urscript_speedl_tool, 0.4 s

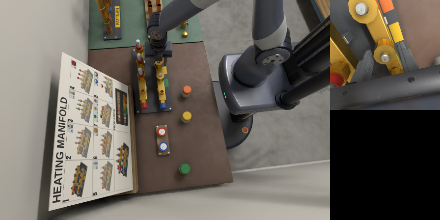R -7 716 466, 1 100 0, 100 -1 2, 44. Base. Camera 801, 3 95 31, 100 -3 0

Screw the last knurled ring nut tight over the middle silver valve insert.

speedl(in_tool([0.001, 0.000, -0.002, -0.01, 0.02, -2.02]), a=5)
rq_move(152)
set_base([0.000, 0.000, 0.000])
